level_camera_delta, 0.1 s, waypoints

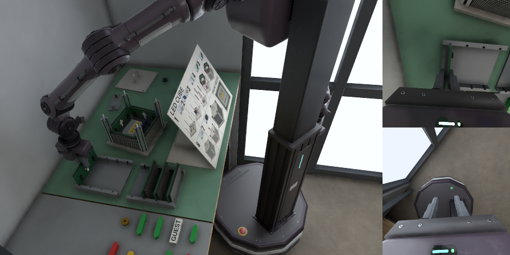R 479 1132 954, 0 100 0, 60 0 -80, 40. L -462 840 654, 0 100 0, 97 0 -25, 11. Base. Camera 1724, -6 72 69, 100 8 0

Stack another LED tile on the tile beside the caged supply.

R500501500 L501486501500500500489 B500500500
